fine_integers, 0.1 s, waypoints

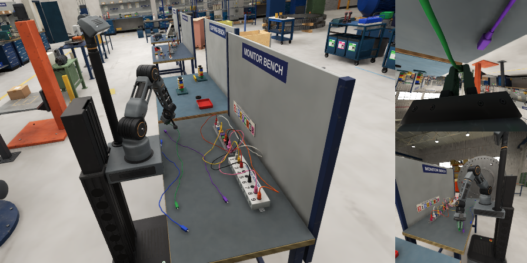R 240 466 69, -16 62 -77, -84 -50 -22, 13. Base. Camera 234 -1137 853, 12 86 -49, 98 -18 -8
23962,46619,6874,-22692,11824,6192,1278,0,0,0

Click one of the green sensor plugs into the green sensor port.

27634,43281,10205,-23468,10182,3646,0,-57,0,5
